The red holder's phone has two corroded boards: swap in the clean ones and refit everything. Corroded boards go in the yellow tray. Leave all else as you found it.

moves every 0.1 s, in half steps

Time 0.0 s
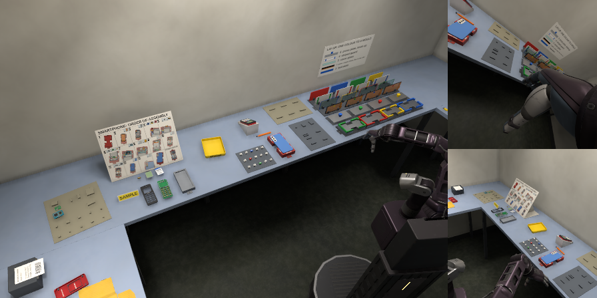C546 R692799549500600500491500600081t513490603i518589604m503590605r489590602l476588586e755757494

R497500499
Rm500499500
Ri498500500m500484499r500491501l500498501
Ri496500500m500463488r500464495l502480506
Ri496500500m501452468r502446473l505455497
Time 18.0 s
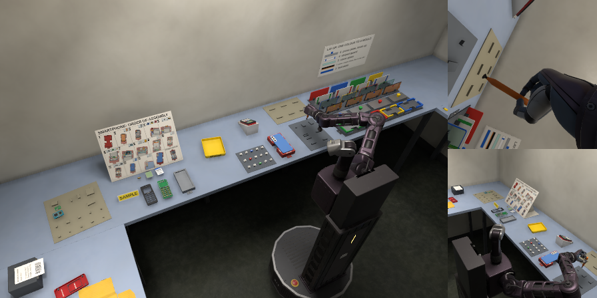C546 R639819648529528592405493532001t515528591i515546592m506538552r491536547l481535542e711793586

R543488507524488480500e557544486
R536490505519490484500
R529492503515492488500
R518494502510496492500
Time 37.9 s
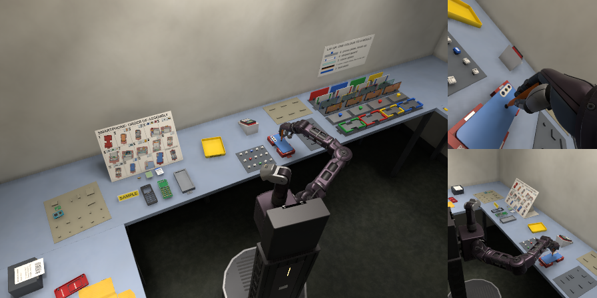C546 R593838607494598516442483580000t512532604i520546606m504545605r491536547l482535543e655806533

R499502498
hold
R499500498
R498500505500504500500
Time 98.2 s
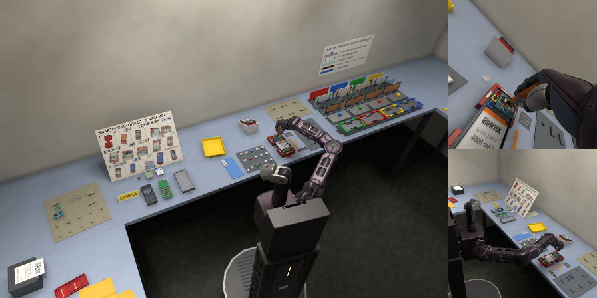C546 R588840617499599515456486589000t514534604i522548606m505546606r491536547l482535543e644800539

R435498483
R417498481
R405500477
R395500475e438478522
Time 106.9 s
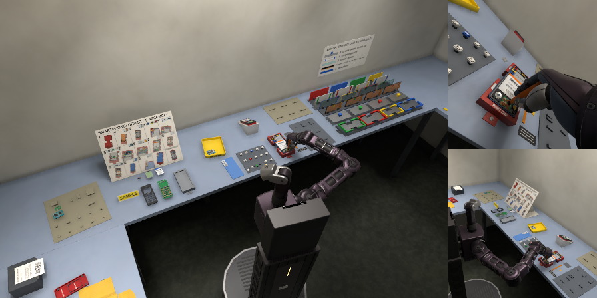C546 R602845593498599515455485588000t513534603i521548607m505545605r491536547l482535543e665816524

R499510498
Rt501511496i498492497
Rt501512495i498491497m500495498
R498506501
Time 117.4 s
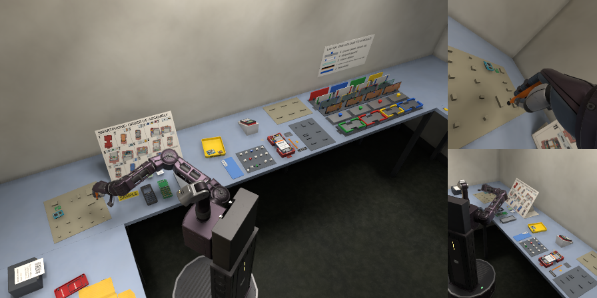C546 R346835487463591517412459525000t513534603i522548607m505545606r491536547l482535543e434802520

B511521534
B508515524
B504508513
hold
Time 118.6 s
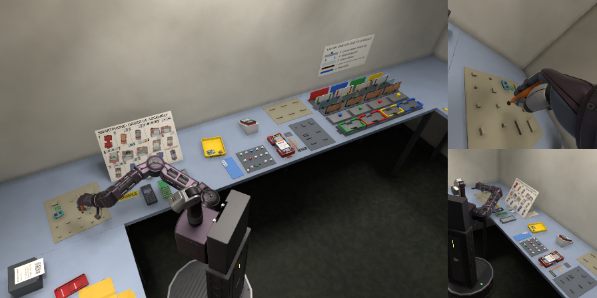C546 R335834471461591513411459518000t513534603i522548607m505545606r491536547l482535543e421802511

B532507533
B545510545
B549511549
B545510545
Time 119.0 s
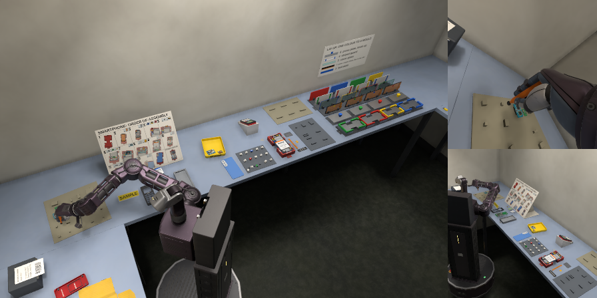C546 R312835454460591508409460506000t513534603i522548607m505545606r491536547l482535543e395802506

B532507533
B515503516
hold
hold
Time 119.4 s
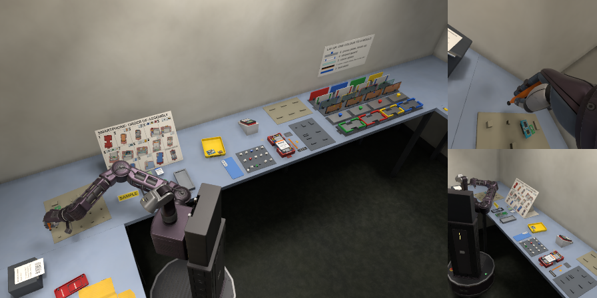C546 R306834448459591507409459502000t513534603i522548607m505545606r491536547l482535543e383801502

hold
hold
hold
hold
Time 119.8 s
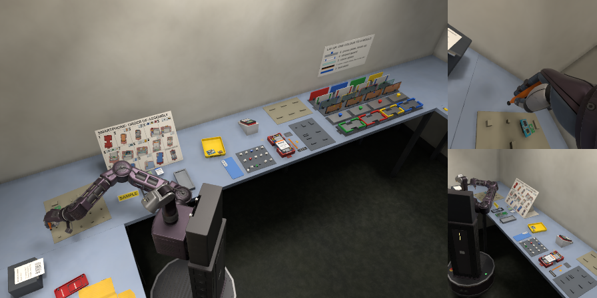C546 R306835448460591507409459502000t513534603i522548607m505545606r491536547l482535543e383802502

hold
R499500509499504498500
R494502522499510496500
R485506543497518493500t501508497i497492497m500497498
R479508560497524488500
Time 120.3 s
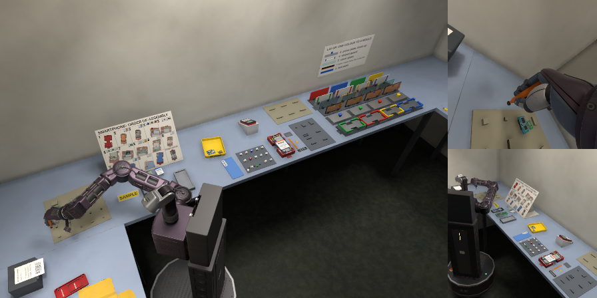C546 R304835452462592508408462508000t513534603i522548607m505545606r491536547l482535543e383802503

R472510576496530484500
R471510585496534484500
R470512587496536484500
R470512587496536484500t501510496m500496498e494504485
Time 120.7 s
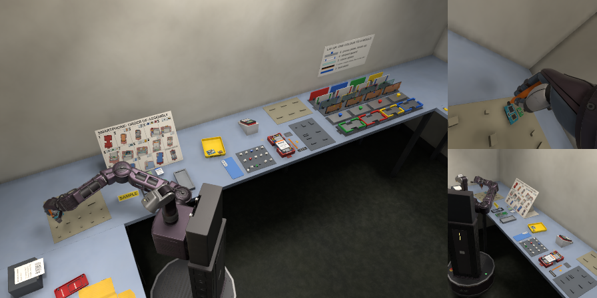C546 R299838469475596512409472530000t514534604i521548607m505545605r491536547l482535543e382805503

R471512580496536484500t501511496i497491497m500495498e493496471
R474508570496534484500t501513495i497490497e488498458
R478510558496528489500
R482512548497522493500t501512495i497490496
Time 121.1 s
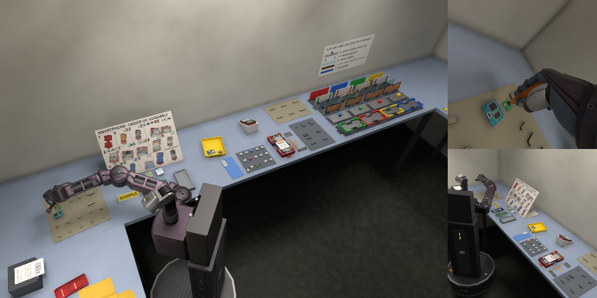C546 R293841483488598513415483550000t514535603i521548607m505545606r491536547l482535543e380805496

R489518537499512496500t501510496
R495518521t501508497i498492497m500497498
R500512511
hold
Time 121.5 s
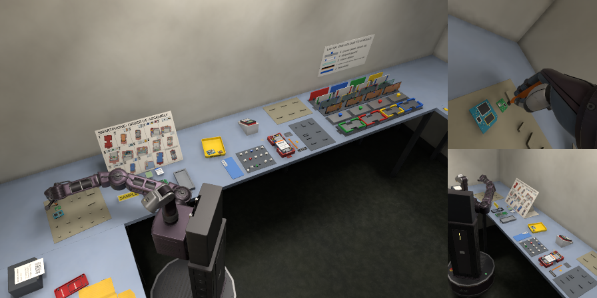C546 R292844489491599512418486555000t514535604i522548606m505545606r491536547l482535543e379808495

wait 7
R501498497
hold
hold
R500508500
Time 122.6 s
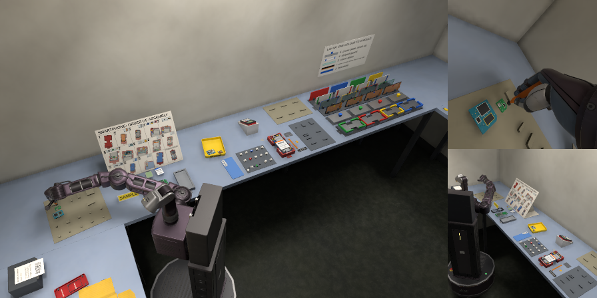C546 R292844489491599513418485555000t514535604i522548606m505546606r491536547l482535543e379808495

R498518501
R499528503
R498530501501500497500
R500522500
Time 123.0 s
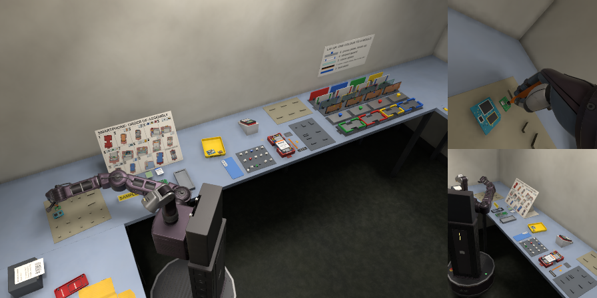C546 R291849490492599513418486555000t514535604i522548606m505546606r491536547l482535543e379811495

R499514498500500500500
R502508499
R502506499
R502506499t500510496m500496498
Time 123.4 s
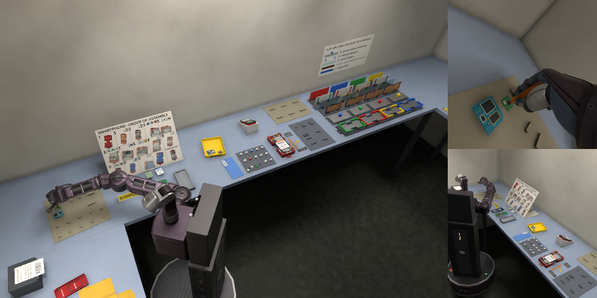C546 R291851490491599513418485555000t514535603i522548606m505545605r491536547l482535543e379812495

Rt500509496
R502498499t500510496i497491497
R501490497t501511495m500495498
R501474497t501512495i497490497
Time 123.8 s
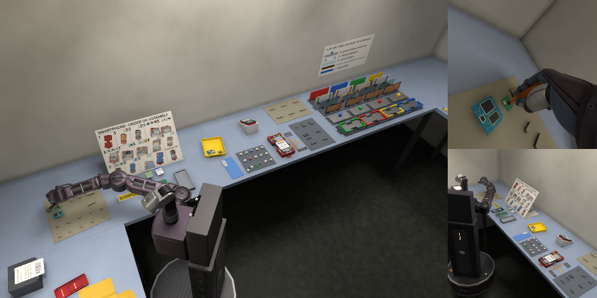C546 R291850490491599513418486555000t513535603i522548607m505545605r491536547l482535543e379812495

R501454497t500508497i497492498m501497499
R506434498i497492497
R511426496
R535436484m500496498e521444520
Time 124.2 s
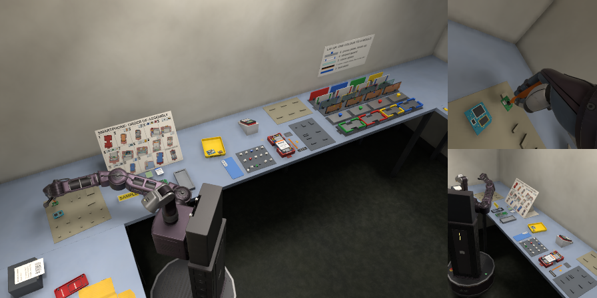C546 R292838489491599512418486555000t513534603i521548607m505546606r491536547l482535543e379807494

R561456476e534428547
R586480473e549418558
R600494469t501510496e553414548
R605500467t501511496i497491497m500495498e559412529
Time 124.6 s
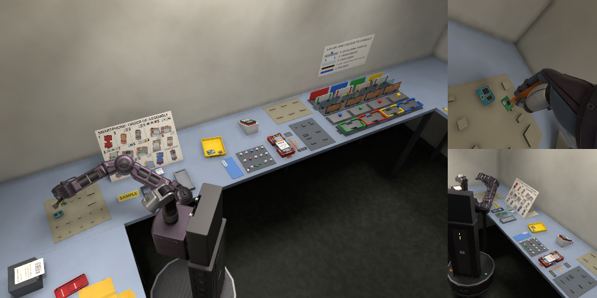C546 R309834484490599513418485554000t513534603i521548606m505546606r491536547l482535543e388791503

R607500466t501512495i497490497m500494497e557416514
R606500464e556422501
R603500466e553434498
R597500468e551440488
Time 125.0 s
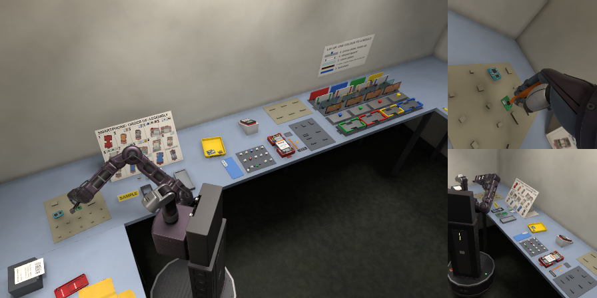C546 R329834478490599513418485555000t514535603i521548607m506545606r491536547l482535543e399776505

R587500470e544450487
R566500476e533466491
R545500482e518482497
R522502491e508494499
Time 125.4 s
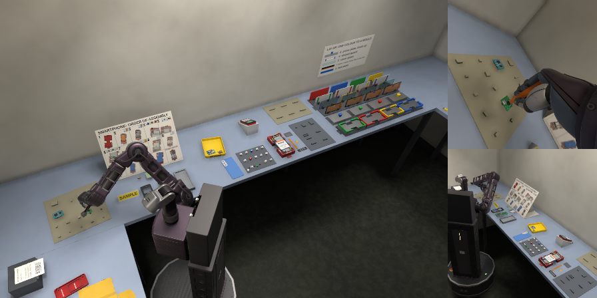C546 R341834474491599513418485555000t514535603i521548607m506545606r491536547l482535543e406768503

hold
hold
hold
hold
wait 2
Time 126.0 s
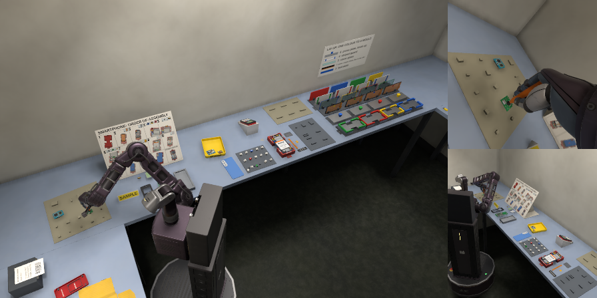C546 R341834474491599513418486555000t514535603i521548607m506545606r491536547l482535543e406768503

R499500498
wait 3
B499499498
B499498492
B498495484
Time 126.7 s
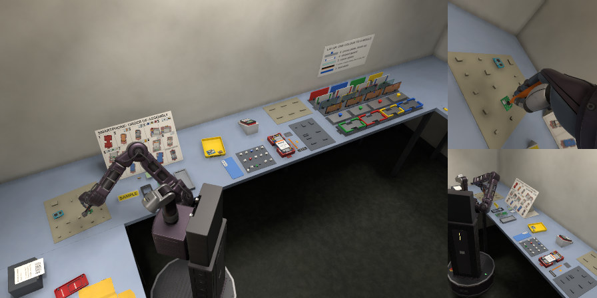C546 R342834475491599513418486555000t514535603i521548607m506545606r491536547l482535543e407768504

B497493475
R502498499 B495490467
Rt499512495m499495498 B494488459
B493485451
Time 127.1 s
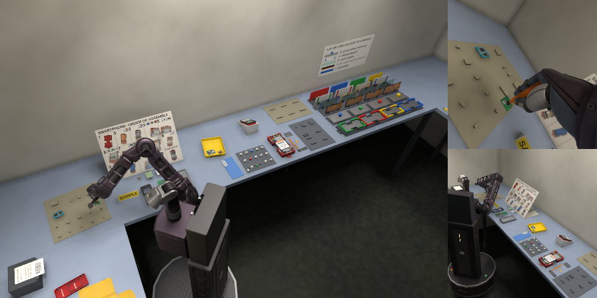C546 R348834489493599514424486563000t514535603i521548607m505545606r491536547l482535543e416768512

B492483445
Rt499508497i498492497m500498498 B491481439
B490480433
Ri498493497 B489479428
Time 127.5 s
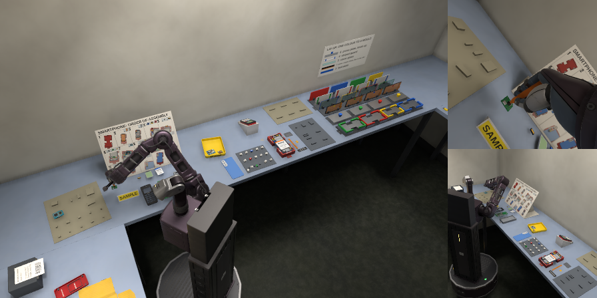C546 R365834515495599515436486575000t513534603i521548607m505546606r491536547l482535543e436768525

Rm500497499 B488478423
B488477420
B488476418
B487476417
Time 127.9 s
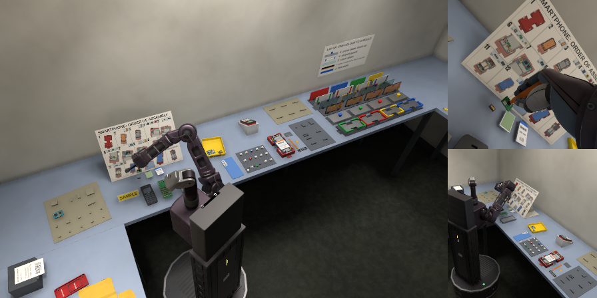C546 R394834543499599515455486588000t513535603i521548606m504546606r491536547l482535543e465768536

B487475415
B487475415
B487475417
B487476419
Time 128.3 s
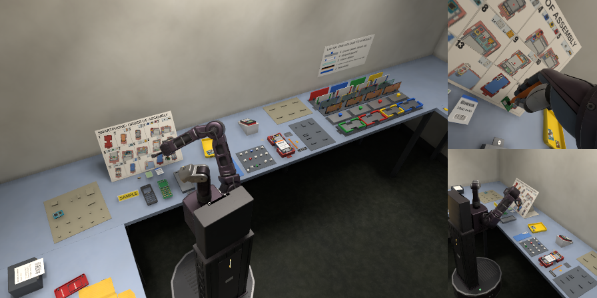C546 R431834565502599515478486597000t513535603i521548606m504546606r491536547l482535543e498768541

B488477422
B489478425
B490480430
B490481434
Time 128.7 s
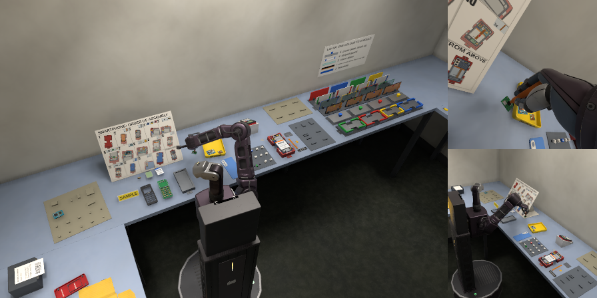C546 R467834576506599514500486599000t513535603i521548606m504546606r491536547l482535543e528768537

B491483441
B492484447
B494486455
B495489463
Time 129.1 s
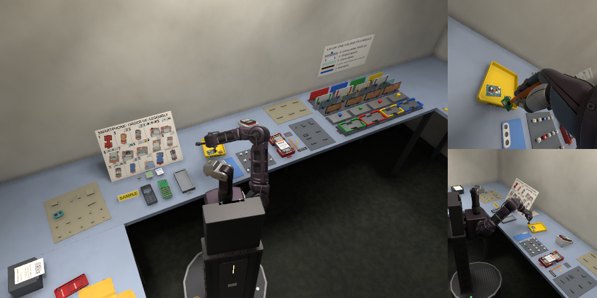C546 R494834578508599513516486598000t513535603i521548606m504546606r491536547l482535543e548768531

B496492471
Ri498493498m501496498 B497494479
B499496488
hold
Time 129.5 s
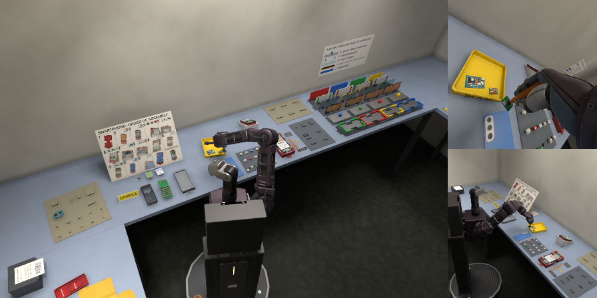C546 R506834578509599513523486596000t513535603i522548607m505546606r491536547l482535543e556768528

hold
hold
hold
R499500498
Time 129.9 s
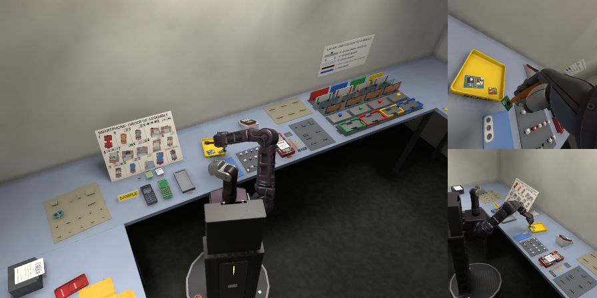C546 R506834578509599513523486596000t513534603i522548607m505546606r491536547l482535543e556768528

Rt501509497m499495498
hold
hold
R513500499500496500500
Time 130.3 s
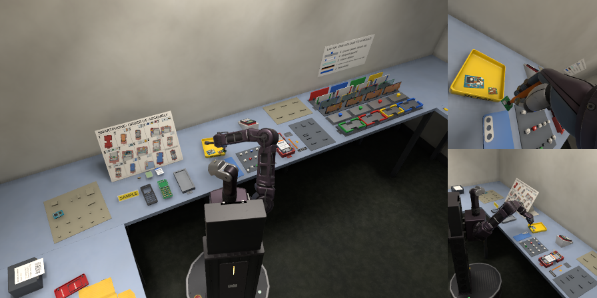C546 R506834578509599513522486596000t513535604i522548607m504545606r491536547l482535543e556768528

R531502503500490500500t500508497m501496498
R559502507500482500500
R579504510500476500500
R597506511500472500500
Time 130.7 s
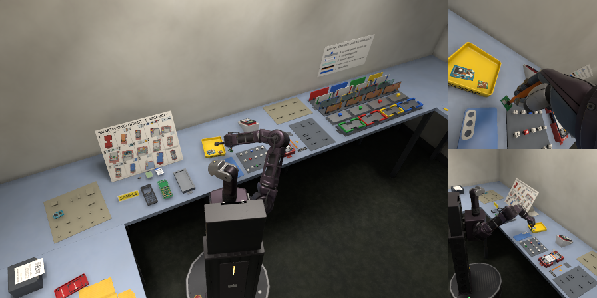C546 R518835580507599514510486599000t514534604i522548607m505545606r491536547l482535543e569770527

R604508513500468500500t500510496i497492497e642556478
R608508513500466500500t500511495m499495497e650586477
R611508514500466500500t501512495i497491497m499494497e645604469
R611508514500468500500e625600453
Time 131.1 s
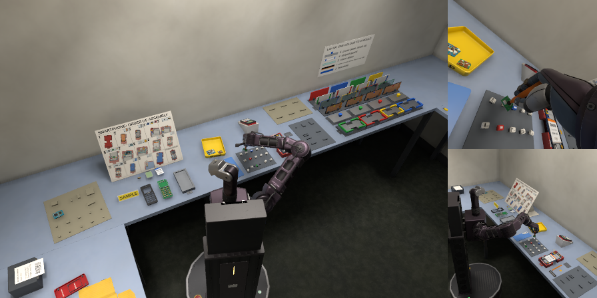C546 R540837584503599515487486598000t514535603i521548607m505545605r491536547l482535543e597785522

R611508514500468500500e603598446
R609508515499468498500
R612508516501466497500
R609508515502466499500
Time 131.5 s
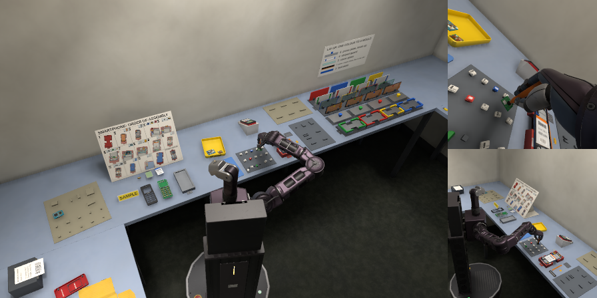C546 R562838587500599515465486593000t514535603i521548607m505545606r491536547l482535543e615802511

R609506515500466500500
R609506515500466500500
R609508515501466497500
R605508516501464497500
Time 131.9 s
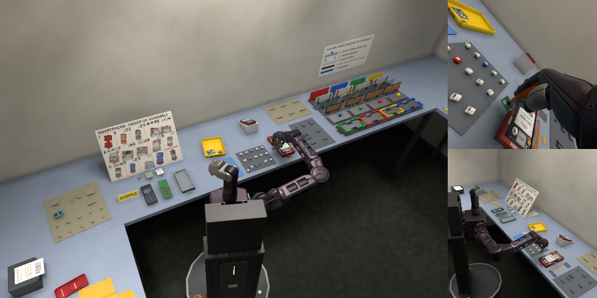C546 R584840590496599515445486583000t514535603i521548607m505545606r491536547l482535543e621811504

R598506515501464497500
R580506512501468497500
R562506510501476497500e491494516
R543506507
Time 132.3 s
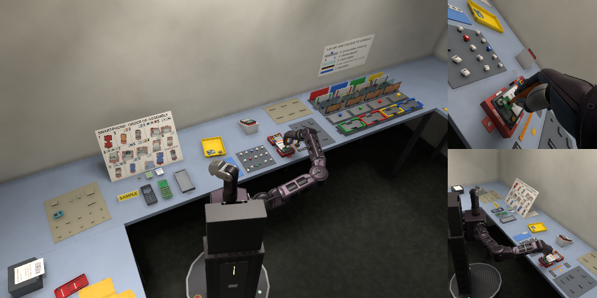C546 R599842593494599514431485570000t514535603i521548607m505545606r491536547l482535543e620813506

R532506505
R517506500500498500500t500510496i498492497m500496498
Rt499508497m500497498
hold
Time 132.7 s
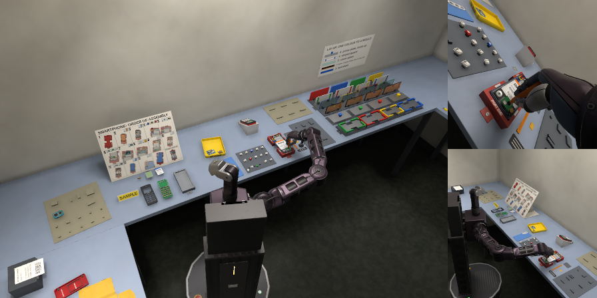C546 R603843593493599514430485569000t513535603i522548606m504546606r491536547l482535543e620812507

Ri498493498
Rt500508497i498494498
hold
hold
R497502499500506500500
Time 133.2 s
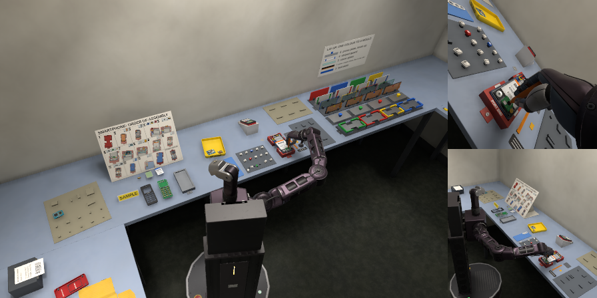C546 R602843593493599514430485569000t513535603i522548606m504546605r491536547l482535543e620812507

R496504500503512501500
R497508499503510501500
R502510499
R501510497
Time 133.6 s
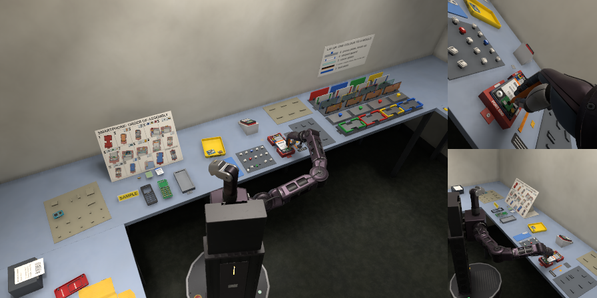C546 R602844593494599515434484573000t513535603i522548606m504546605r491536547l482535543e621814506

R496506495
R492502497
R492502501
R495502504
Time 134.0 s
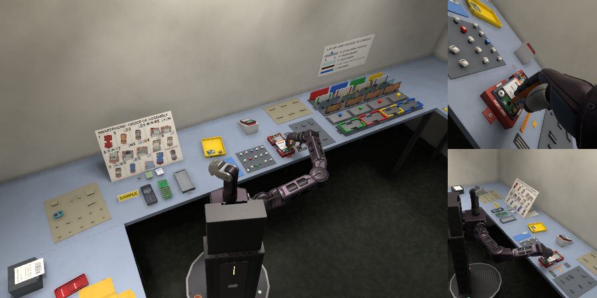C546 R602845593494599515434484573000t513534603i522548606m504546605r491536547l482535543e621814505

R500502504
R503502503t501510496i498493498m500496498
R504502500t501512495m500495498
R500502496t501513495i497492497
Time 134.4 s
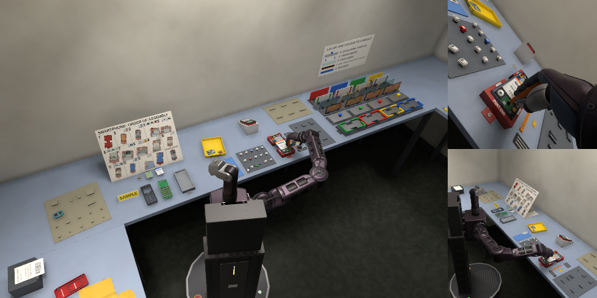C546 R602845593494599515434484573000t513535603i522548606m504545605r491536547l482535543e621814506

R498502494t501512495
R495502498i497491497m500494497
R494502502t501510496i497492497m500495498
R495504504t501511495i497491497m500494497
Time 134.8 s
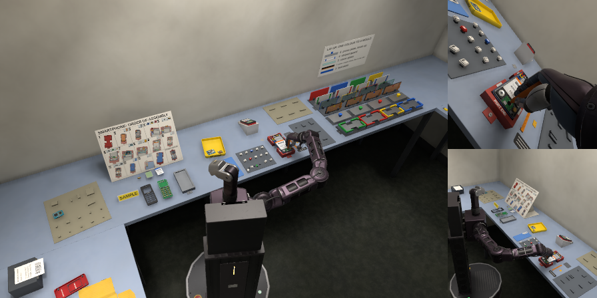C546 R602845593494599516434484573000t513535603i522548606m504545605r491536547l482535543e621814505

R498504505
Rt502512495m501495498
hold
hold
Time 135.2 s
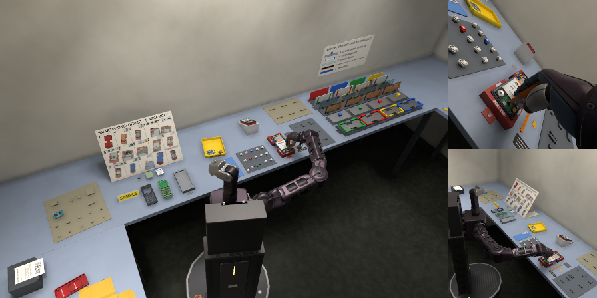C546 R602845593494599515434484573000t513534603i521547606m505545605r491536547l482535543e621814506

R497508499
R499514496501500502500
R502514493511500511500
R505516491521500520500
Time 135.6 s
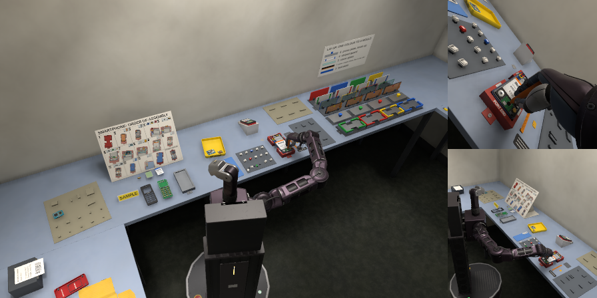C546 R602845593491598519434480573000t513534603i521547606m505545605r491536547l482535543e622815504

R508518488527500526500
R509518490527500526500
R504516494517500517500
hold
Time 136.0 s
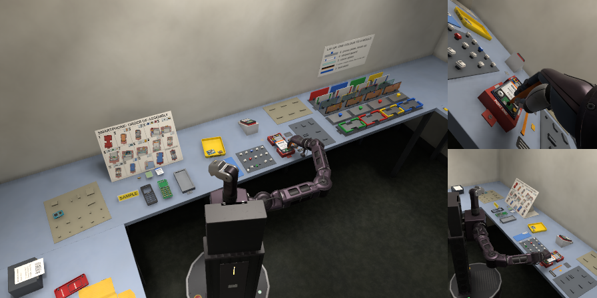C546 R604846591476591535439458567000t514534603i521548606m505545606r491536547l482535543e625821497

R498506501
R500496500
R500488500
R497482499500500500500
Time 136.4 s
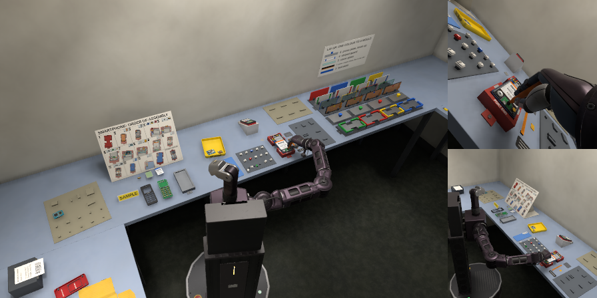C546 R604845591476591535439458567000t514534603i521548607m505545606r491536547l482535543e625821497

R497472497t500511496i498492498m499496498
R496464495t500509497i498493498m499497498
R488456485t500508497
R475456469
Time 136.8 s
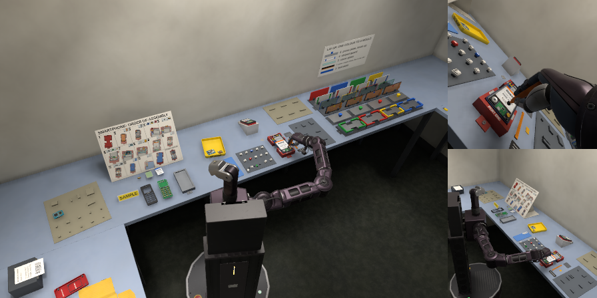C546 R603839590476591535439458567000t514534603i522548607m504545605r491536547l482535543e625820496

R464470447
R455486434
R454496432t500511496m500496498
R458498441t501512495i497492497
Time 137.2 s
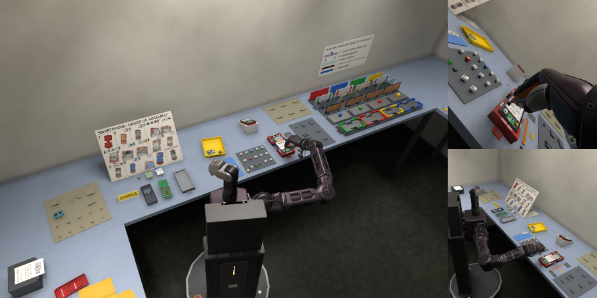C546 R596835579476591535439458567000t514534603i522548607m504545605r491536547l482535543e627825487

R470500458i497491497m500495498
R481500473e500518483
R489500487t500510496i498492497m501496498e499516492
Rt500508497i498493497m501497498e500506500
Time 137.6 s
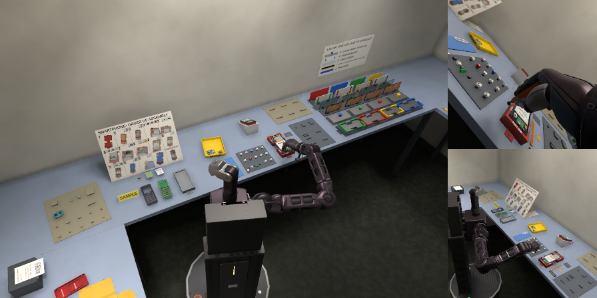C546 R592835572476591535439458567000t514535603i521548607m505545606r491536547l482535543e628829482

hold
hold
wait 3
R498500501
hold
